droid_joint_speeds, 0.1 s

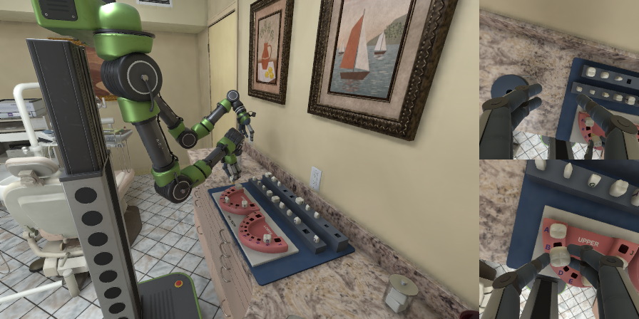R joints -28 8 106 35 -98 103, 468 40 125, 19 0 -98, 35 -93 7, 22, tips 0 -20 145, 12 20 146, -12 19 147. L joints 9 27 103 45 -108 107, 634 224 267, 26 0 -97, 13 -99 4, 52, tips 0 35 145, 12 -34 147, -12 -34 147. Torso joints 721. Base. Camera 108 -921 634, 35 86 -37, 93 -38 1

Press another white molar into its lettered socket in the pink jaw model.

[-0.06, -0.02, -0.15, -0.12, 0.08, -0.14, 0.94, 0.000, 0.000, 0.000, 0.000, 0.000, 0.000, 0.000, 0.000, 0.000, 0.00, 0.00, 0.00, 0.00, 0.00, 0.00, 0.59, 0.000, 0.000, 0.000, 0.000, 0.000, 0.000, 0.000, 0.000, 0.000, 0.000, 0.000, 0.000, 0.00]
